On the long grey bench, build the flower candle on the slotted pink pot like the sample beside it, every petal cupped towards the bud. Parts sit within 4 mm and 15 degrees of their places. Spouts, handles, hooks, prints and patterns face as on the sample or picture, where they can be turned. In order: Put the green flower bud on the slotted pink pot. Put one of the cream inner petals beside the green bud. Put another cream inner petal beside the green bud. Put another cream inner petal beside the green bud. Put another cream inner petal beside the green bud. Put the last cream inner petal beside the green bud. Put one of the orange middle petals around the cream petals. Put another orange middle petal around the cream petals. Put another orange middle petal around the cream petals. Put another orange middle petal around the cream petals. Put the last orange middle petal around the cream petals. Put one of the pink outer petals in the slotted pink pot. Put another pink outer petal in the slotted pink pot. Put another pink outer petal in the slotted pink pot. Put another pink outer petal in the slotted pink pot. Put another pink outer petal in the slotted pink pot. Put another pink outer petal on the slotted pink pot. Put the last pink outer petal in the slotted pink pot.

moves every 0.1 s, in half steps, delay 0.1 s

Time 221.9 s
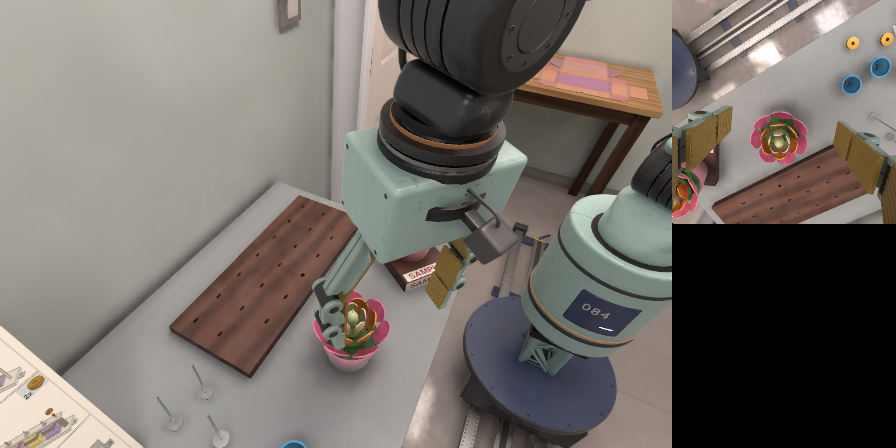C543 R522595315498600505409500459130e616462365

hold
hold
R500500500
hold
hold
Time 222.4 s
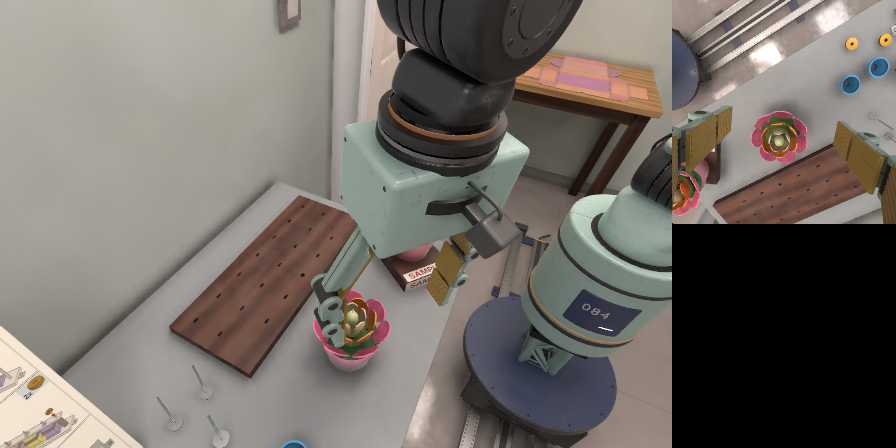C543 R522594315499600505409501459130e616462365

hold
hold
hold
hold
hold
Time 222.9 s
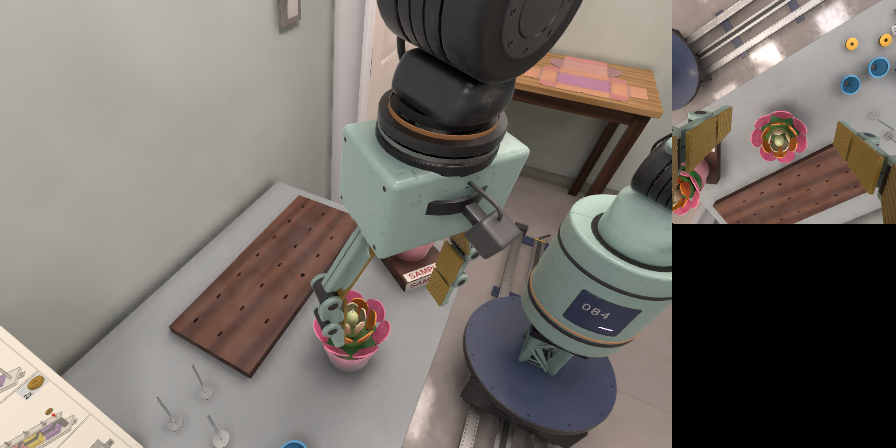C543 R522594315499600505409501459130e616462365

done
